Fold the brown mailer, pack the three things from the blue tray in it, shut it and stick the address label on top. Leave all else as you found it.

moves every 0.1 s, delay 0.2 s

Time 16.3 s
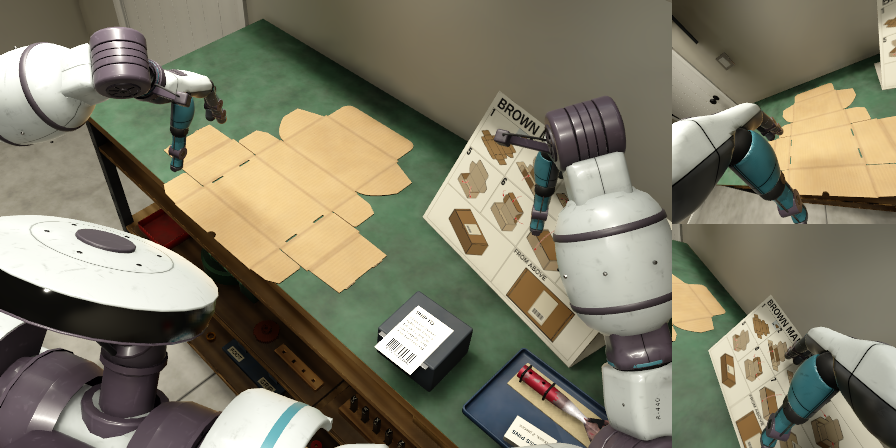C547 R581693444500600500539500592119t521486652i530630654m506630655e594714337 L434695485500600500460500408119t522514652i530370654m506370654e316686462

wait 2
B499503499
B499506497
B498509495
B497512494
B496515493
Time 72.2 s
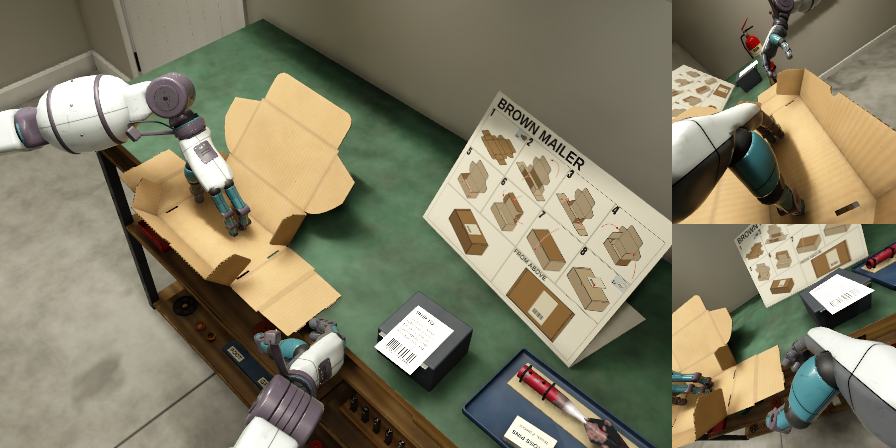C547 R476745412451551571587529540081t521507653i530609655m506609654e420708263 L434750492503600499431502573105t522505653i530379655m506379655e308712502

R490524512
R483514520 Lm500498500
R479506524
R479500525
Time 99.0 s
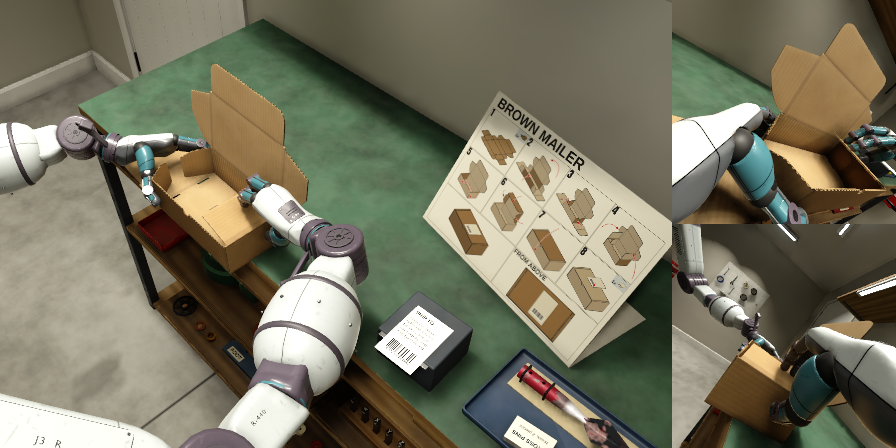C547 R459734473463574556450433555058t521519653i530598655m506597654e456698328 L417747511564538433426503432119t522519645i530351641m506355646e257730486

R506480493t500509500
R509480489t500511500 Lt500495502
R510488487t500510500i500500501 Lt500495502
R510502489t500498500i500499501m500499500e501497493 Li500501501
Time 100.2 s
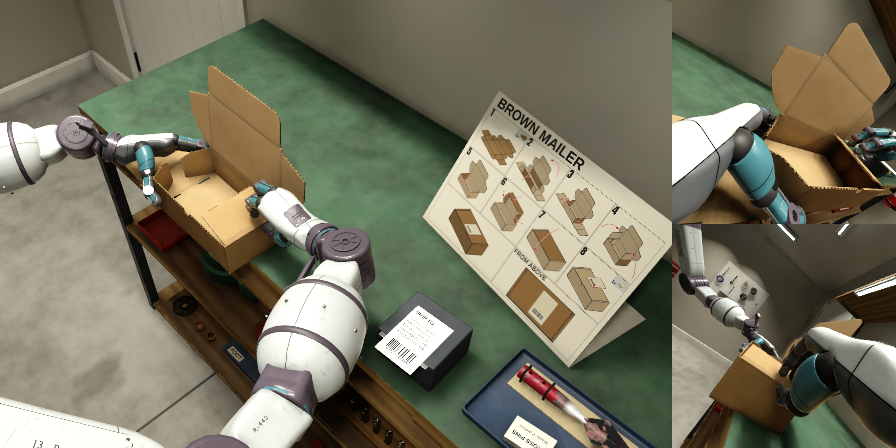C547 R462734470464575555450434557018t523546649i529583653m506588653e456697325 L417747511563538432426503433119t520516646i530351641m506354646e258730486

R496514504488500490500t500493503i500501501m500501501 Lt500493502
R497511503492500493500t500491503i500502501m500503501 Lt497493503m501506501
Rt500495502
Lt497493502
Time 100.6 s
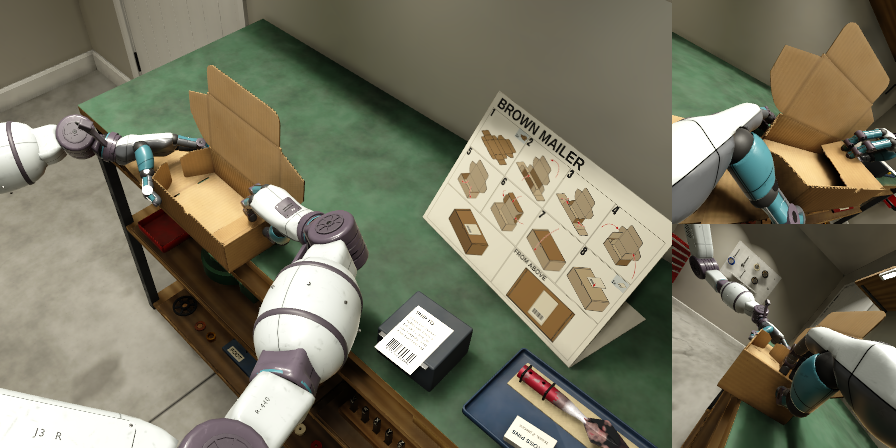C547 R461738471474585545443449564023t522542651i529586654m506586653e459692327 L416747511563538433426503432119t519516646i530352640m506354646e257730486

Ri500498500 Lt500494501i500501501
R500503501498500497500t501501500 Lm501506502
R499506503492500492500
R498508505486500488500t499500500m500499500e513471514 Lt498494501
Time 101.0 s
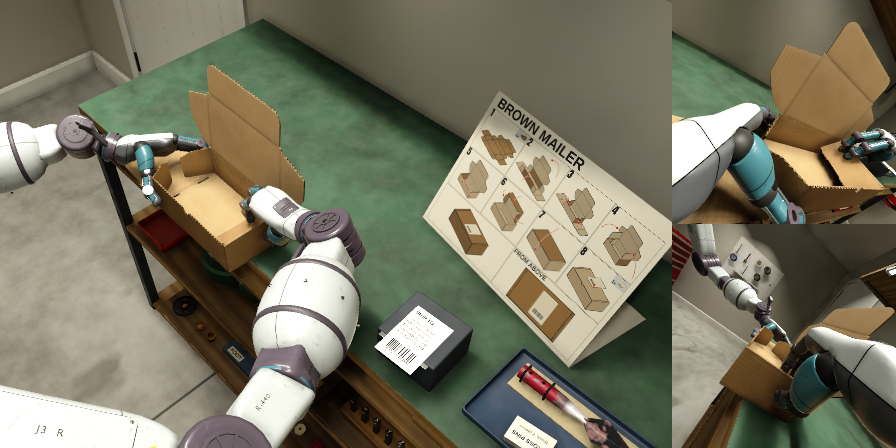C547 R461739471475586544443450565029t522539652i529588654m506588654e460691328 L417747511563538432426503433119t519516646i530352640m506354645e257730486

R498508506483500486500 Lt497495501
R498508506483500485500t499503500i500495500m500498500 Lt500496501i501502502
R498509504483500485500t500504499i500495499m500498500 Lt497495501m501507502
R499507503485500486500t501506499i500495499m500497500 Lt500496500
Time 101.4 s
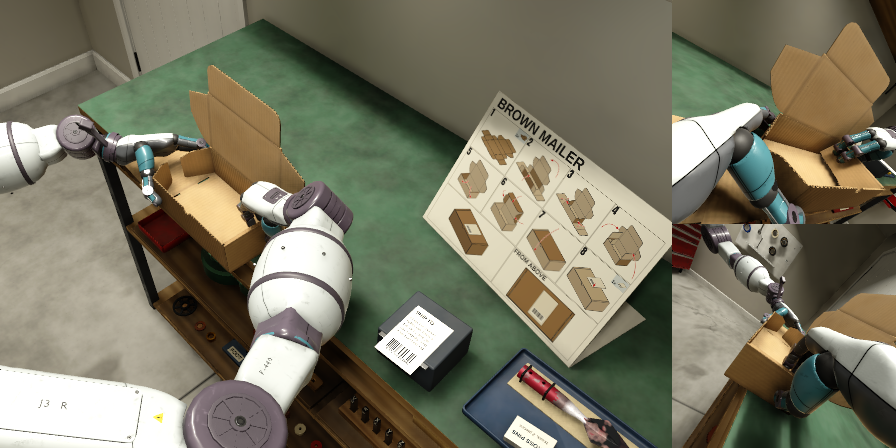C547 R460742473490596526436474572029t521538652i529588654m506588654e464681333 L417747511563538433426503432119t518516646i530351640m506354645e257730486

R500504501491500491500t501507498i500495499m500497499 Lt497496501
R502502499496500496500t501507498i500495499m500497499 Lt500496501i500502501
R503502498498500498500t501508498i500495499e502494503 Lt497496501
R504502498i500494499m500498500 Lt499496501m501506502
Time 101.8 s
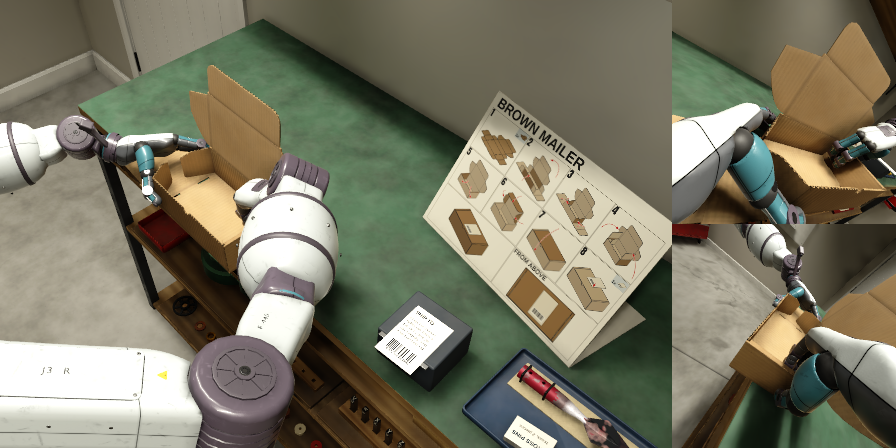C547 R460745473506599508434498575023t522541652i529584654m506585654e467672341 L417747511564538433427503432119t519517645i531351641m506355646e257730486

Rt501508498i500493499m500497500 Lt497496501
R502502499499500500500t501508498i500492499 Lt499496501i500502500
Rt501509497i500491498m500496498 Lt497496501
Rt501510497 Lt499497501i500501500
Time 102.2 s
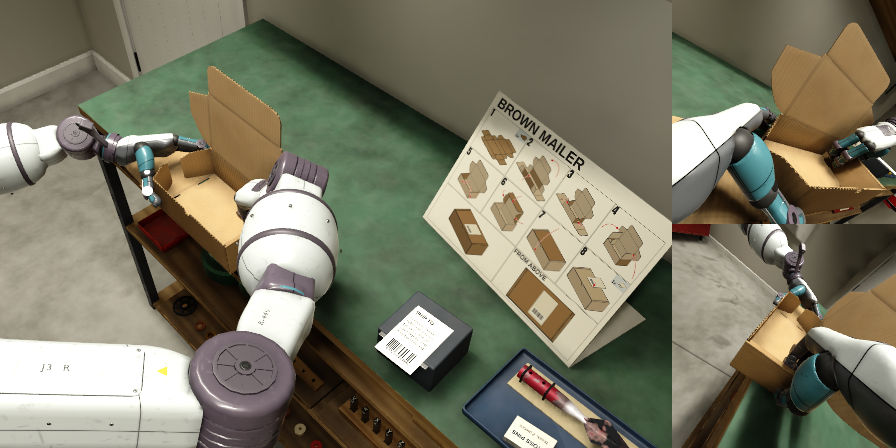C547 R461745472508599507434500575022t522543652i530585654m506585654e467671342 L417747511564538433426503432119t518518645i530352641m507355646e257730486

Rt501511497i500490498m500496499 Lt497496501
Rt501512496 Lt497496501
Rt501513496i500490498m500496499 Lt500497500i499500500
Rm500495499 Lt500497500
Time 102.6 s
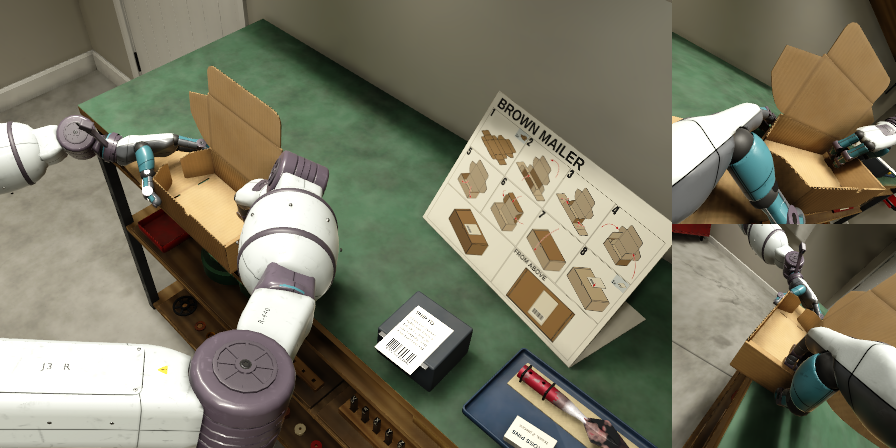C547 R461745472507599507434500575020t522543651i530584654m506584654e467671342 L417747511563538433426503432119t518518645i530353641m507356646e257730486

Rt501514495i500488497 Li500499500m500505501
Lt498497501
Rt501517494i500487496m501494498 Lm500505501
Lt498497500
Rt502518494i499486497m500493498 Lt499498500
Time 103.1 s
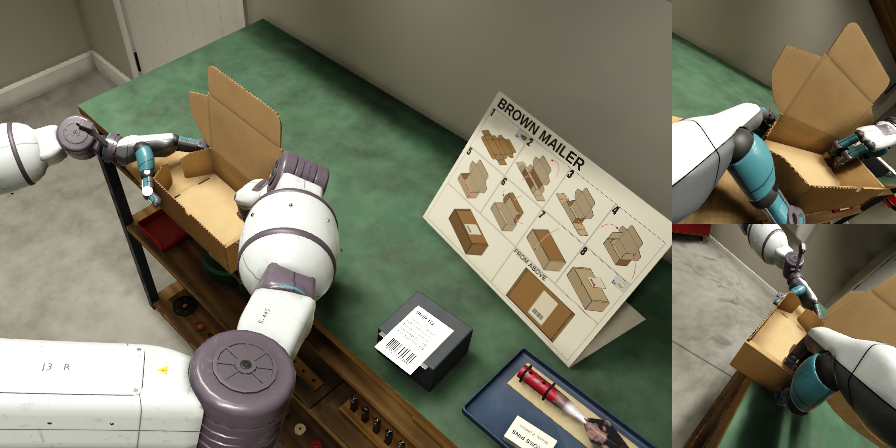C547 R461745472507599507434500575019t522543651i530583654m506583654e467671342 L417747511563538433426503433119t518518645i530351641m506355646e257730486

Lt498497500
Lt499498500
Lt498498501m501504501
Lt499498500
Lt498498501
Lt498499500m500504501
Lt499499500
Lt497498500
Lt500499500
hold
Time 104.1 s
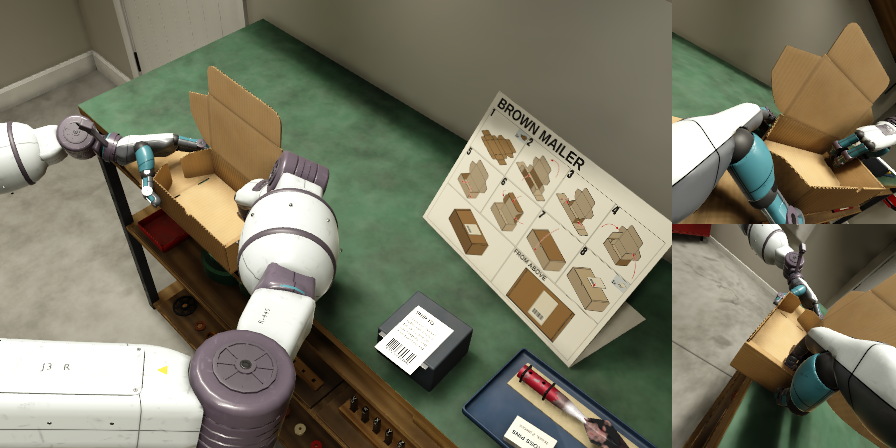C547 R461745472507599507434500575019t522543652i529583654m506583654e467671342 L417747511563538432426503433119t518518644i530351641m506356646e258730486

hold
Lt498499500
hold
Lt500499500m501503501
Lt498499500
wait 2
R502502499504500503500 Lm500503500
R502501499507501506500 Lt500499500
R502501499509501507500 Lt498499500
R501500499509500507500t502519494i500486496m501493498 Lt498499500
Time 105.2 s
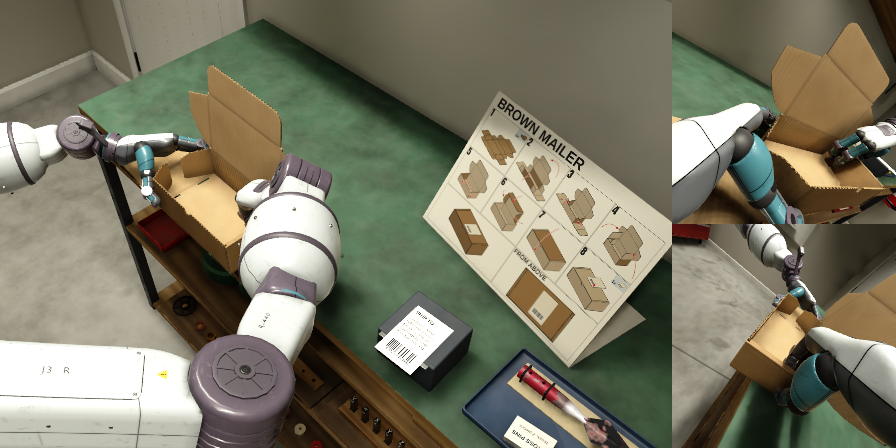C547 R461745472504599510434495575018t522544651i529582654m506582654e467672341 L417747511563538432426503433119t517518644i530351641m507355646e258730486

Lt499498500
R499499501502500502500 Lt499498500
R499499502i500488496m500494498
R499500502500500500500 Lt501498500i500501500
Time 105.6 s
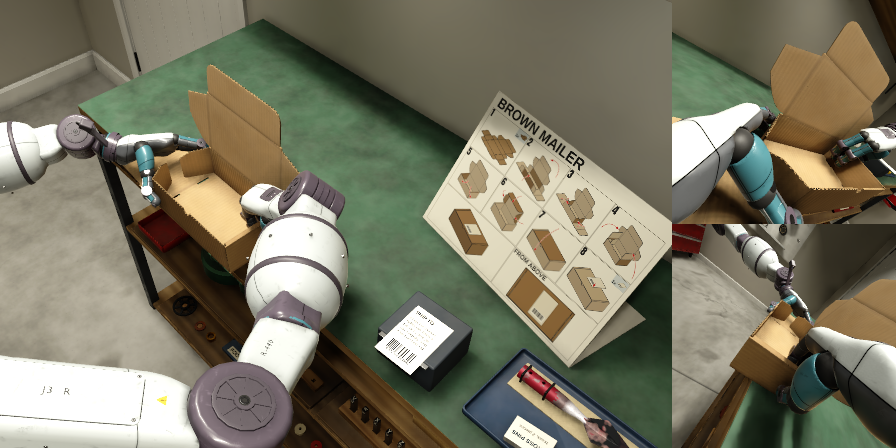C547 R462745472497598519435484574011t522547651i529579654m506580653e466677336 L417747511563538433426503433119t516518644i530351641m506355645e257730486

R499500501497500497500t502516494i500489496m500494498 Lt501498501m500503502
R498500501494500494500i500489497 Lt502498501
R498500502492500493500e504483514 Lt502498501m501503502
R498501502492500493500
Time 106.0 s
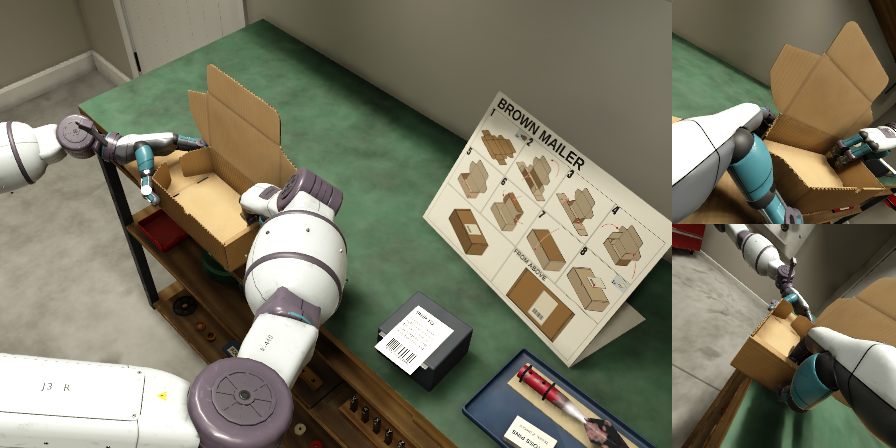C547 R462745472500599516435488575008t522549651i530577653m506578653e466676337 L417747511563538433426503433119t516518644i530352640m506355646e257730486

R499501501495500496500t502516494
Rt502517494 Lt501498501i500501501
R500501500499499500500
Lt500498501
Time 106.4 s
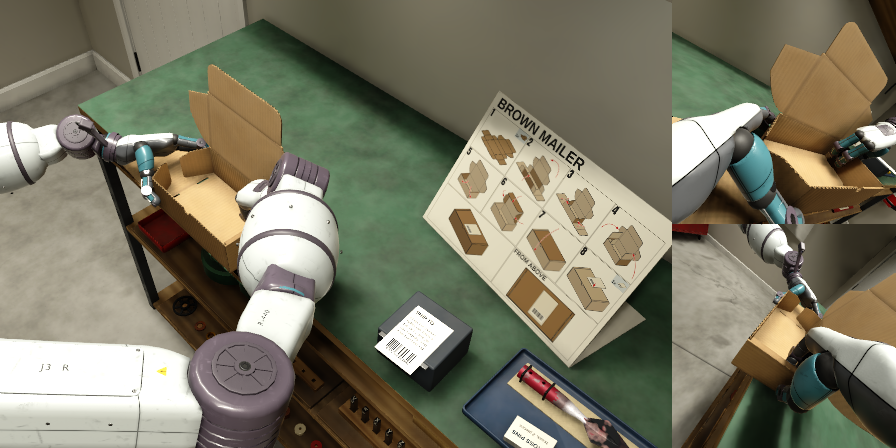C547 R462745472508599507434500575007t522548651i530576653m506577652e467671342 L417747511563538432426503433119t517518644i530352640m507355646e257730486

hold
R499502500 Lm500502500
R499504501499500499500 Lt499497501
R499507501498500498500
R499509501497500498500
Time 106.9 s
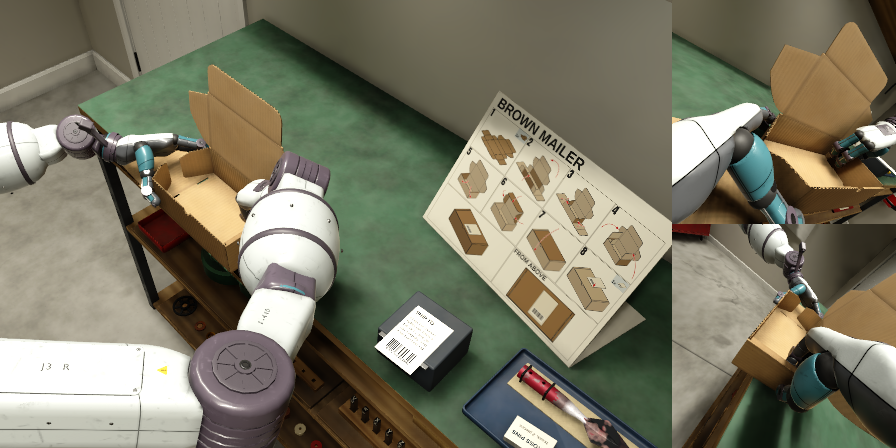C547 R462745472508599507434500575007t522549651i530576653m506576652e467671342 L417747511563538432426503433119t517519644i530352641m507355646e257730486

R499511501497500498500
R499511501 Li501502501
R499508501t502513496i500493498
R499501500502500502500t501504499i500498500m500499500
